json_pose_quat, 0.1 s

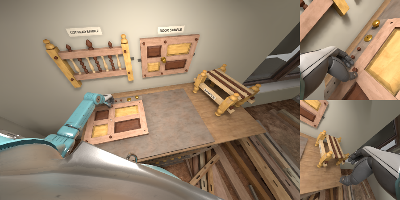R 470 -426 417, 21 -2 -98, 97 -10 21, 58, tips 15 11 125, 21 84 126, 5 84 126. L 447 474 70, 0 0 -100, -96 -26 0, 25, tips 15 -27 124, 24 -67 125, 6 -67 125. Base. Head 19 50. Camera 93 25 703, 61 21 -77, 33 -95 0
{"right": {"position": [0.470, -0.426, 0.417], "rotation": [0.079, 0.739, 0.666, 0.070], "gripper": 0.058, "thumb": [0.015, 0.011, 0.125], "index": [0.021, 0.084, 0.126], "middle": [0.005, 0.084, 0.126]}, "left": {"position": [0.447, 0.474, 0.070], "rotation": [0.002, 0.795, -0.607, 0.001], "gripper": 0.025, "thumb": [0.015, -0.027, 0.124], "index": [0.024, -0.067, 0.125], "middle": [0.006, -0.067, 0.125]}, "base": [0.000, 0.000, 0.000], "head": [0.333, 0.874]}

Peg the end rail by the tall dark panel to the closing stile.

{"right": {"thumb": [0.016, 0.011, 0.125]}, "left": {"position": [0.474, 0.474, 0.088], "rotation": [0.001, 0.833, -0.553, 0.001], "gripper": 0.026}, "head": [0.332, 0.874]}
